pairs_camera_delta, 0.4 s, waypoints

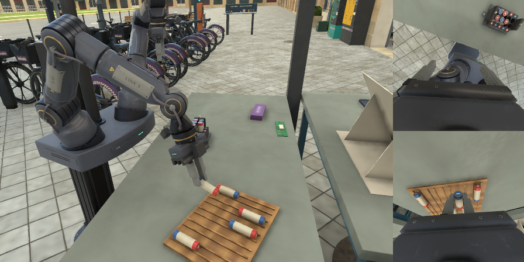R 10 137 720, 30 92 24, 61 -38 69, 19. L -158 -335 1127, 4 89 45, 0 45 -89, 110. Base. Camera 529, -4 -89 -45

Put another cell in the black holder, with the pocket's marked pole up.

R: position x=-1 y=-87 z=+74 rotation rx=+17.1 ry=-3.7 rz=+19.8 grip=-19 | L: position x=+0 y=+0 z=+0 | base forward=+0 left=+0 turn_left=+0.0
